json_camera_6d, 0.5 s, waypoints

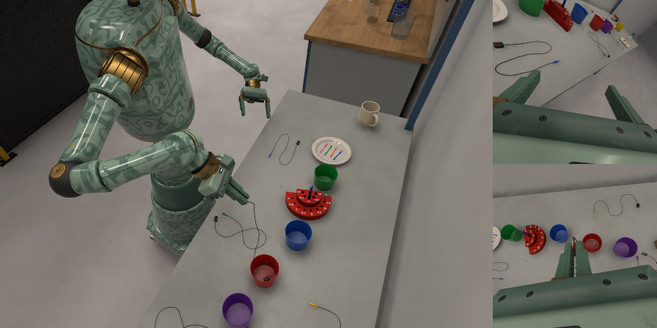R -8 89 837, 66 61 45, -24 73 -64, 6. L 43 -219 1411, 10 95 -31, -92 -3 -40, 110. Base. Camera 1033, -2 -66 -75
{"right": {"position": [-0.008, 0.089, 0.837], "rotation": [0.715, -0.310, -0.627, -0.242, 0.731, -0.638], "gripper": 0.006}, "left": {"position": [0.043, -0.219, 1.411], "rotation": [0.385, -0.322, -0.865, -0.917, -0.032, -0.397], "gripper": 0.110}, "base": [0.000, 0.000, 0.000]}

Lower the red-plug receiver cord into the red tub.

{"right": {"position": [-0.008, 0.089, 0.837], "rotation": [0.715, -0.310, -0.627, -0.242, 0.731, -0.638], "gripper": 0.000}, "left": {"position": [0.043, -0.219, 1.411], "rotation": [0.385, -0.322, -0.865, -0.917, -0.032, -0.397], "gripper": 0.110}, "base": [0.000, 0.000, 0.000]}
